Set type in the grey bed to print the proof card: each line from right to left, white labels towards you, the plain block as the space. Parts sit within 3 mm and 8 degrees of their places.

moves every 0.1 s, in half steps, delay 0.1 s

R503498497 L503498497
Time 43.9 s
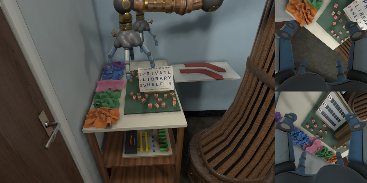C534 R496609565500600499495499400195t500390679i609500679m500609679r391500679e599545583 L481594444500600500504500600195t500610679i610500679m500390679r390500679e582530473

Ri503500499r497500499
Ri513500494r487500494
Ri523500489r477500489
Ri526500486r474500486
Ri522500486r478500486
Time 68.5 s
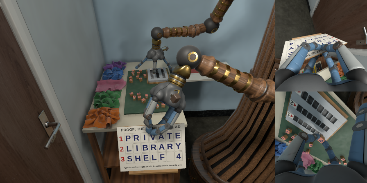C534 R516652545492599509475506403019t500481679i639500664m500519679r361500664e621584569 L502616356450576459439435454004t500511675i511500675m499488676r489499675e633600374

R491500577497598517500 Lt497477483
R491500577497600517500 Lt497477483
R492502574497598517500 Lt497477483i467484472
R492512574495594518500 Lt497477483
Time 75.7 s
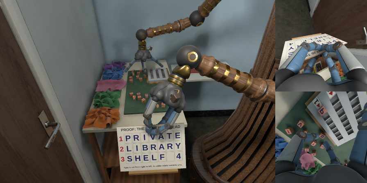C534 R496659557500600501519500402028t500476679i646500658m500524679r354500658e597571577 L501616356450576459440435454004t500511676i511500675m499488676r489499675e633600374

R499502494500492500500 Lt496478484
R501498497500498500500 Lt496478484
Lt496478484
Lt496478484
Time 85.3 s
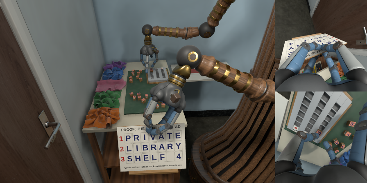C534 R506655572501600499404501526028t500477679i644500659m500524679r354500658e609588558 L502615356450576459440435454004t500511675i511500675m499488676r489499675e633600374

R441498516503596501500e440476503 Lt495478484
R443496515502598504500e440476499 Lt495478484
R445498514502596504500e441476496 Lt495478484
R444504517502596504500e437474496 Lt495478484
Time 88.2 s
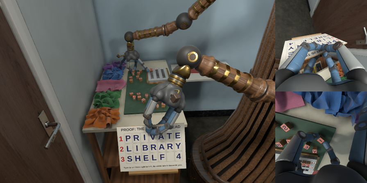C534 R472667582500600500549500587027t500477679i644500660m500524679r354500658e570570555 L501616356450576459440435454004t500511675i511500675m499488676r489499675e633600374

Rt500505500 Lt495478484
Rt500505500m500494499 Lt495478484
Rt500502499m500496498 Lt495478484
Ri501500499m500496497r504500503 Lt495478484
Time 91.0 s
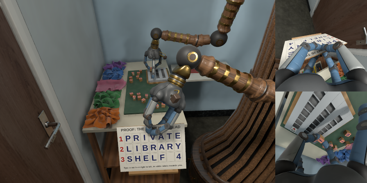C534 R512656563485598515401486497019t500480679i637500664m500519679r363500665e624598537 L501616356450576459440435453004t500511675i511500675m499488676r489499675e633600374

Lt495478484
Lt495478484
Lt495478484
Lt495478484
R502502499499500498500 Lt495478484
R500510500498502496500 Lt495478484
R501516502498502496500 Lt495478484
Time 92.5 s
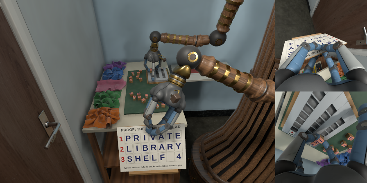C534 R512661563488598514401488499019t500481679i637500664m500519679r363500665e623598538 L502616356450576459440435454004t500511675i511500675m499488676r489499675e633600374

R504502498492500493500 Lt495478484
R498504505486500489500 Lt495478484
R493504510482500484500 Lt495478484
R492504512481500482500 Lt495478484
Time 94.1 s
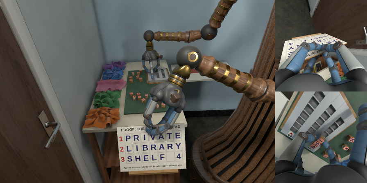C534 R511664564502600498400502499019t500481679i637500664m501519679r363500665e613591553 L501616356450576459440435454004t500511675i511500675m500488676r489499675e633600374

Lt495478484
Rm499498499 Lt495478484
Rt500501500m500499500 Lt495478484
Rt500499500m500501500 Lt495478484
Rm500501500 Lt495478484
Rt500498500m500502500 Lt495478484
Rt500497500m500503500 Lt495478484
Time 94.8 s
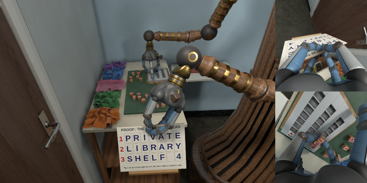C534 R511664564502600498400502500021t500479679i637500664m500520679r363500665e613591553 L501616356450576459440435454004t500511675i511500675m500488676r489499675e633600374

Rt500496500m500504500 Lt495478484
Rt500498500i504500497r496500497 Lt495478484
Ri506500495r494500495 Lt495478484
Ri507500495r493500494 Lt495478484
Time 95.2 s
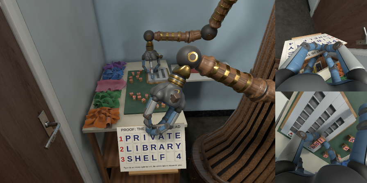C534 R511664565502600498400502500028t500476679i639500663m500524679r361500664e613591553 L501616356450576459440435454004t500511675i511500675m500488676r489499675e633600374

Ri505500496r495500495 Lt495478484
R502492499i503500498r496500497 Lt495478484
R502482499 Lt495478484m517538465
R502472499i503500497m500499499 Lt495478484
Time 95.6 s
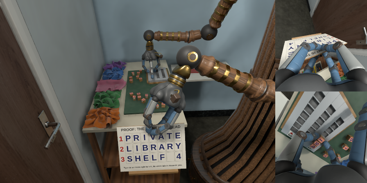C534 R511663564502600498400502500029t500476679i644500660m500524679r354500658e613591553 L501616356450576459440435454004t500511675i511500675m500488676r489499675e633600374

R502464499i502500498e496494515 Lt495478484
R490464507500498500500 Lt495478484
R475472518501494502500i503500497 Lt495478484
R454490534501490502500 Lt495478484
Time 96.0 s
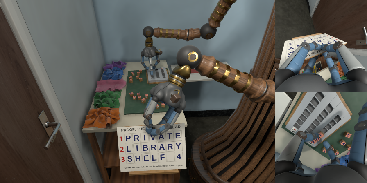C534 R509656566502600498400502498027t500476679i644500660m500523678r354500658e612590556 L502616356450576459440435454004t500511675i511500675m500488676r489499675e633600374

R434506548501488502500 Lt495478484
R425514554502486504500 Lt494478484
R429518552502486504500 Lt494478484
R447514539502490504500 Lt494478484
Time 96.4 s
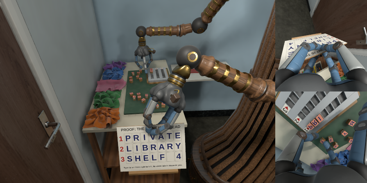C534 R493659578501600499401501488027t500476679i644500660m500523678r354500658e595579566 L501616356450576459440435454004t500511675i511500675m500488676r489499675e633600374

R469510523502494504500 Lt494478484
R487506510 Lt494478484
R495500504 Lt494478484r533514474
Lt494478484
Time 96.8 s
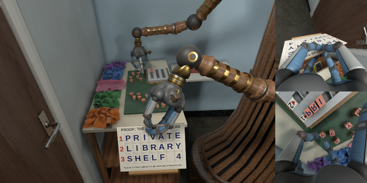C534 R488660581500600500401500485027t500476679i644500660m500523678r354500658e590576568 L502616356450576459440435454004t500511675i511500675m500488676r489499675e633600374

Lt494478484
Lt494478484
Lt494478484
Lt494478484
Lt494478484
Lt494478484r533514473
R503496497 Lt494478484
Lt494478484
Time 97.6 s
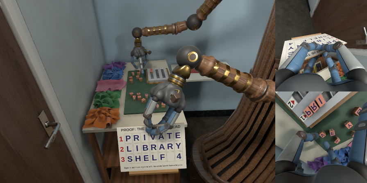C534 R488660581500600500401500485027t500476679i644500660m500523678r354500658e591576568 L502616356450576459440435454004t500512675i511500675m500488676r489499676e633600374

Lt494478484
Lt494478484
Lt494478484
R503502497 Lt494478484
R504512489 Lt494478484
R505520487e494498496 Lt494478484
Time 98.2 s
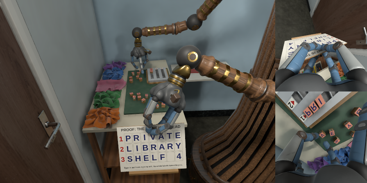C534 R488661581500600500401500485027t500476679i644500660m500523678r354500658e591576567 L501616356450576459440435454004t500512675i511500675m500488676r489499676e633600374

R504522489 Lt494478484
R503518497 Lt494478484
R503516497 Lt494478484
R501508497 Lt494478484
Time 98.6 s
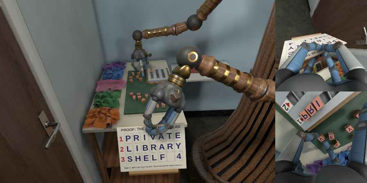C534 R488666579500600500401500485027t500476679i644500660m500523678r354500658e590576566 L501616356450576459440435454004t500512675i511500675m500488676r489499676e633600374

Lt494478484
Lt494478484
Lt494478484
Lt494478484
Rt500505499i502500498m500496500 Lt494478484
Rt500506499 Lt494478484
Rt500505500m500496500 Lt494478484
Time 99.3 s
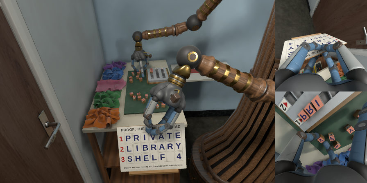C534 R488667579500600500401500485026t500477679i644500660m500523679r354500658e590576566 L502616356450576459440435454004t500512675i511500675m500488676r489499676e633600374

Rt500504500m500495500 Lt494478484
Rt500501499m500497498 Lt494478484
Ri501500499r503500502 Lt494478484
R502496499i499500500r504500503 Lt494478484
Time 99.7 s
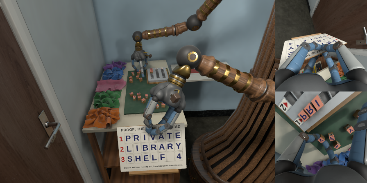C534 R488667579500600500401500485019t500481679i643500661m500520679r354500658e590576566 L502616356450576459440435454004t500512675i511500675m500488676r489499676e633600374

R502484499t500502499i499500501m500499499r504500504 Lt494478484
R504472498r505500504 Lt494478484
R504462498 Lt494478484
R508458494 Lt494478484
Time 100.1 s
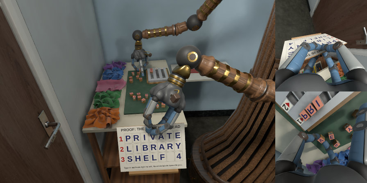C534 R488664579500600500401500485019t500481679i640500663m500520678r359500662e591576566 L501616356450576459440435454004t500512675i511500675m500488676r489499676e633600374

R520460482503502503500r502500502 Lt494478484
R541466464507506506500 Lt494478484
R563470445511510510500e581554461 Lt494478484
R574476436512512512500i499500500r500500499 Lt494478484
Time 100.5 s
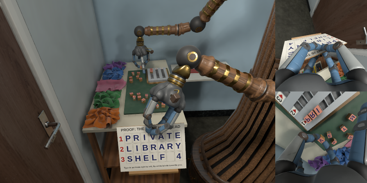C534 R494655574496600504401497488019t500481679i641500662m500520678r362500665e604584562 L501616356450576459439435454004t500512675i511500675m500488676r489499676e633600374

R570492437512512512500r498500498 Lt494478484
R562506443511510510500r499500499 Lt494479484
R549514454508508507500i497500502r501500501 Lt494479484
R535514466506506504500 Lt494478484
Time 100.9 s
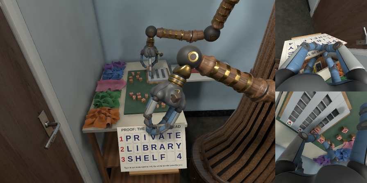C534 R508654562487598513401488495019t500481679i640500662m500520678r362500664e622596542 L502615356450576459440435453004t500512675i511500675m500488676r489499676e633600374

R521510479505504502500 Lt494478484
R513504490e508506483 Lt494478484
R507502497 Lt494478484
R504500500 Lt494478484
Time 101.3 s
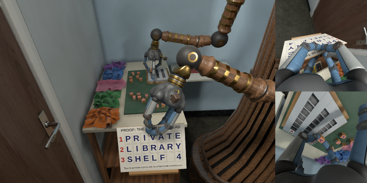C534 R511655558486598516401486497019t500481679i637500664m500520678r364500665e625599535 L501616356450576459440435453004t500512675i511500675m500488676r489499676e633600374

Lt494478484
Lt494478484
Lt494478484
Lt494478484
Lt494478484
Lt494478484
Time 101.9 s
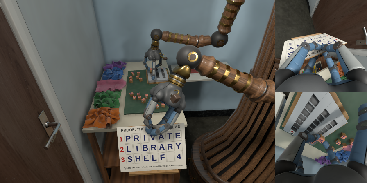C534 R512656558486598516401486497019t500481679i637500665m500520678r364500665e625599535 L501616356450576459440435454004t500512675i511500675m500488676r489499676e633600374

Lt494478484
R503500501 Lt494478484
Lt494478484
Lt494478484
Lt494478484
Lt494478484
R504500498 Lt494478484
R504506498499500498500 Lt494478484
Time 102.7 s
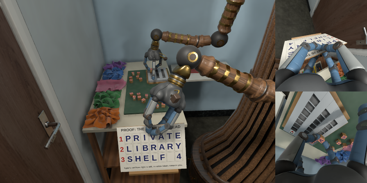C534 R512656558486598516401486497019t500481679i637500665m500520678r364500665e625598535 L501616356450576459440435454004t500512675i511500675m500488676r489499676e633600374

R502514499498502496500 Lt494478484
R502516499 Lt494478484
R503516501 Lt494478484
R504512500 Lt494478484
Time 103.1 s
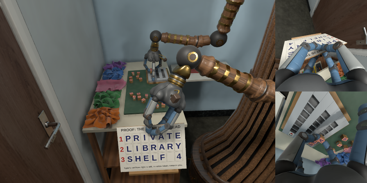C534 R512660558488598515401488498019t500481679i637500665m500520678r364500665e624598536 L501616356450576459440435454004t500512675i511500675m500488676r489499676e633600374

R504510498 Lt494478484
Lt494478484
R504500498 Lt494478484
R505498496 Lt494478484
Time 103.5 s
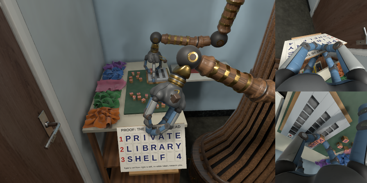C534 R512661558488598515401488498019t500481679i637500665m500520678r364500665e624598535 L502616356450576459440435453004t500512675i511500675m500488676r489499676e633600374

R508500494499500498500 Lt494478484
R505502498495500494500 Lt494478484
R500502504489500490500 Lt494478484
R494504511483500486500 Lt494478484
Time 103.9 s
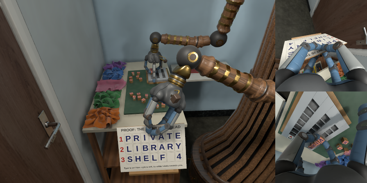C534 R513662557491599513400491498019t500481678i637500665m500520678r364500665e623598536 L502616356450576459440435453004t500512675i511500675m500488676r489499676e633600374

R492506512479500483500 Lt494478484
R493504508485500487500 Lt494479484
R495502504490500493500 Lt494479484
Lt494478484
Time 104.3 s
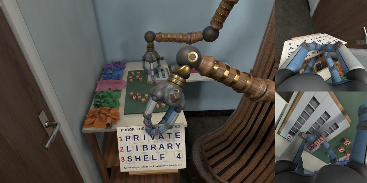C534 R511663559502600500400502499019t500481678i637500665m501520678r364500665e614592550 L501616356450576459440435454004t500512675i511500675m500488676r489499676e633600374

Lt494478484
Lt494478484
Lt494479484
Lt494479484
Rt500501500m500499500 Lt494478484
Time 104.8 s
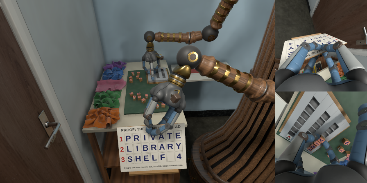C534 R511663559502600500400502499019t500481678i637500665m501520678r364500665e614592550 L502616356450576459440435454004t500512675i511500675m500488676r489499676e633600374

Rt500499500m500501500 Lt494478485
Rt500498500m500502500 Lt494479485
Rt500498500m500502500 Lt494479484
Rt500498500m500502500 Lt494478484
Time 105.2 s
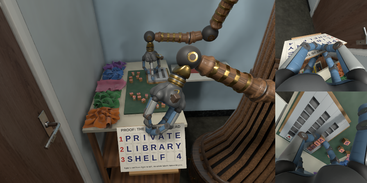C534 R511663559502600500400502499022t500480679i637500665m501522678r364500665e614592550 L501616356450576459440435454004t500512676i511500675m500488676r489499676e633600374

Rt500497500i504500497r496500497 Lt494478484
Ri506500495r493500495 Lt494478484
Ri507500494r492500494 Lt494478484
R502490499i506500496r494500495 Lt494478484
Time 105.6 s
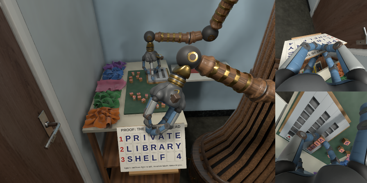C534 R511663559502600500400502499027t500477679i641500661m501523678r359500662e614592550 L501616356450576459440435454004t500512675i511500675m500488676r489499676e633600374

R502480499 Lt494478484
R502470499 Lt494478484
R501466497500496500500r499500499 Lt494478485
R493468494500482500500r499500499 Lt494478485
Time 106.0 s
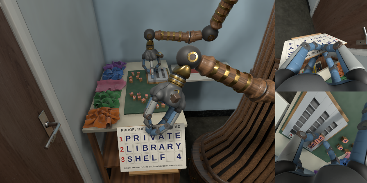C534 R511659559502600500400502499027t500477679i646500658m501523678r355500658e614592551 L501616356450576459440435454004t500512675i511500675m500488676r489499676e633600374

R480478489500462500500e474478540 Lt494478484
R462488480500434500500i501500499 Lt494478484
R449494475498414501500r498500498 Lt494478484
R444498473498404501500 Lt494478484
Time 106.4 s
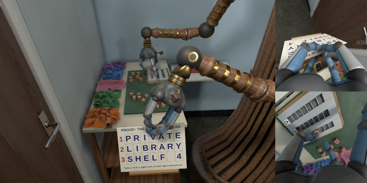C534 R505655556502600500408502461027t500477679i646500658m501523678r356500659e609588558 L502616356450576459440435454004t500512676i511500675m500488676r489499676e633600374

R444498473498402501500 Lt494478484
R446496472498404501500e431446542 Lt494478484
R445496470496404502500e430444534 Lt494478484
R444496473496404502500e428446521 Lt494478484
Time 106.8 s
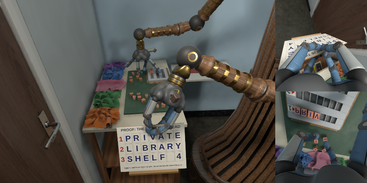C534 R492655550502600501458501409027t500476679i646500657m501523678r356500659e595578568 L501616356450576459440435454004t500512676i511500675m500488676r489499676e633600374

R443498471499404503500e428448511 Lt494478484
R443504471499404503500e428452502 Lt494478484
R445512470498404501500e428454491 Lt494478484
R446516472498406501500e429458479 Lt494478484
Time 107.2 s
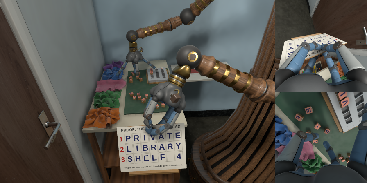C534 R479656543501600500531500405027t500477679i646500657m501523678r356500659e579566571 L501616356450576459440435454004t500512676i511500675m500488676r489499676e633600374

R449516475499412503500e437464472 Lt494478484
R465514481499436503500e455476474 Lt494478484
R482510489499462503500 Lt494478484
R493504494499482503500 Lt494478484
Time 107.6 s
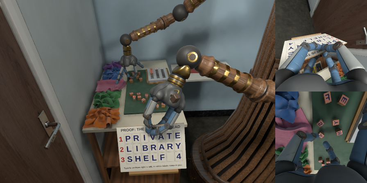C534 R469660539501600500578499437027t500476679i646500657m501523678r356500659e566558566 L501616356450576459439435454004t500512676i511500675m500488676r489499676e633600374

R499502498 Lt494478484
Lt494478484
Lt494478484
Lt494478484
Lt494478484
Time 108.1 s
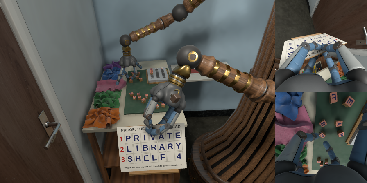C534 R468661538500600500581500441027t500476679i646500657m501523678r356500659e564558565 L501616356450576459440435454004t500512676i511500675m500488676r489499676e633600374

R503498501 Lt494478484
R506508504 Lt494478484
R510518508 Lt494478484
R510522507 Lt494478484
R506520504 Lt494478484
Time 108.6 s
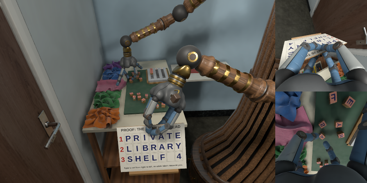C534 R469663539500600500581500441027t500476679i646500657m501523678r356500659e565559565 L501616356450576459440435454004t500512676i511500675m500488676r489499676e633600374

R503514501 Lt494478484
R502510499 Lt494478484
Lt494478484
Lt494478484
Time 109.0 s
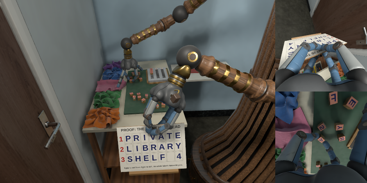C534 R470667540500600500581500441027t500476679i646500657m501523678r356500659e565560563 L501616356450576459440435454004t500512676i511500675m500488676r489499676e633600374

Lt494478484
Lt494478484
Rt500502500m499498500r498500498 Lt494478484
Rt500505500m499496500 Lt494478484
Lt494478484
Rt500505500m500496500 Lt494478484
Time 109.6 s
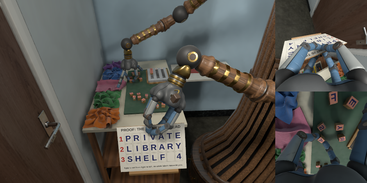C534 R470667540500600500581500441024t500478679i646500657m500522679r357500660e565560563 L501616356450576459440435454004t500512676i511500675m500488676r489499676e633600374

Rt500501500m500498500 Lt494478484
Rt500502499i497500503m500497499r499500499 Lt494478484
R502496499i494500505m500497498r501500500 Lt494478484
R502488499t500503499m500496498r501500501 Lt494478484
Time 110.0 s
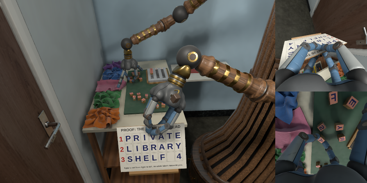C534 R470667540500600500581500441019t500481679i645500658m500520679r358500661e565560563 L501616356450576459440435454004t500512676i511500675m500488676r489499676e633600374

R502476499t500503499 Lt494478484
R503464501i496500503r498500498 Lt494478484
R504456500501502502500 Lt494478484
R514458502501516502500 Lt494478484
